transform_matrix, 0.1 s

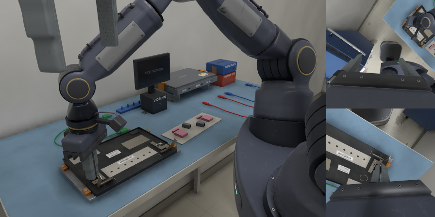R 509 57 55, 0 0 -100, 4 100 0, 5. L 366 256 391, 0 0 -100, 0 -100 0, 110. Base. Camera 230 501 435, 20 -89 -40, -98 -21 -2
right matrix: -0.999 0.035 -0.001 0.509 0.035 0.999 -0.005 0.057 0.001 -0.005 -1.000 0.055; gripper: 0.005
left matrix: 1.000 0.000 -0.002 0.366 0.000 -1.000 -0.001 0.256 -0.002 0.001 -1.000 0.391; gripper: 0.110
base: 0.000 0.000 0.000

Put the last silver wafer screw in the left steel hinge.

right matrix: -0.999 0.036 -0.001 0.508 0.036 0.999 -0.005 0.057 0.001 -0.005 -1.000 0.053; gripper: 0.000
left matrix: 1.000 0.000 -0.001 0.366 0.000 -1.000 0.000 0.256 -0.001 0.000 -1.000 0.391
